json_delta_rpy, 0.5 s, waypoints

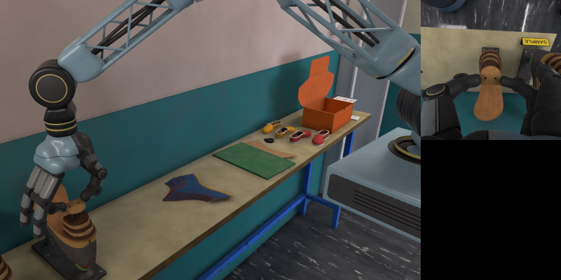R 557 623 1012, 0 0 -100, -12 99 0, 35, tips 0 -31 158, 30 94 176, 0 27 160, -30 95 177. Camera -156 871 1468, 67 -63 -39, -68 -74 1

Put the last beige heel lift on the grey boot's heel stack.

{"arm": {"position": {"x": 0.9, "y": -0.9, "z": -4.2}, "rotation": {"roll": 0.3, "pitch": -0.1, "yaw": 0.1}, "grip": 0.14, "thumb": {"thumb_x": 0.0, "thumb_y": 7.0, "thumb_z": -3.0}, "index": {"index_x": 0.0, "index_y": 0.1, "index_z": -0.1}, "middle": {"middle_x": 0.0, "middle_y": -10.5, "middle_z": -4.5}, "ring": {"ring_x": 0.0, "ring_y": -0.1, "ring_z": 0.1}}}
